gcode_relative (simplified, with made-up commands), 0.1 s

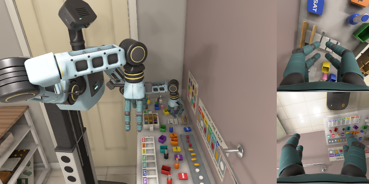R 364 -305 456, 0 0 -100, 0 100 0, 112, tips 19 -66 131, 19 66 131, -19 66 131, -19 -66 131. L 523 278 68, 10 4 -99, -88 -46 -11, 12, tips 18 14 131, 19 -14 131, -19 -14 131, -19 14 131. Base. Camera 468 -841 831, -15 87 -46, 99 14 -5

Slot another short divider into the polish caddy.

T2 G91 G1 X10.6 Y-1.3 Z-2.2 A0.1 B-0.4 C-4.0 S11.6
